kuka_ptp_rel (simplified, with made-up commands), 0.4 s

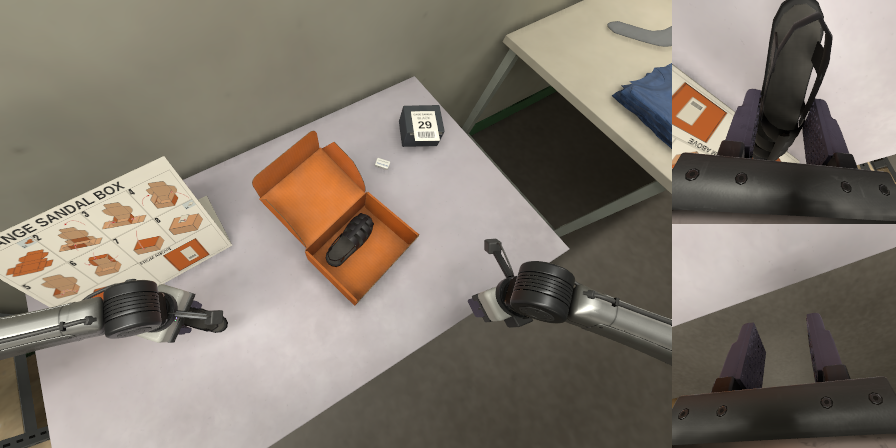R joints 27 74 -62 138 55 -79 43, 279 -318 179, 0 0 -100, 34 -94 0, 40. L joints 62 76 -108 138 50 -67 -34, 256 322 157, 0 0 -100, -96 27 0, 41. Torso joints 479. Base. Head 0 69. Camera 216 0 803, 36 0 -93, 0 -100 0

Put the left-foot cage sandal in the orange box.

L: PTP_REL {A1 -3.27, A2 -18.39, A3 5.68, A4 -0.24, A5 0.17, A6 -10.96, A7 28.81}
L: GRIP(32.1)
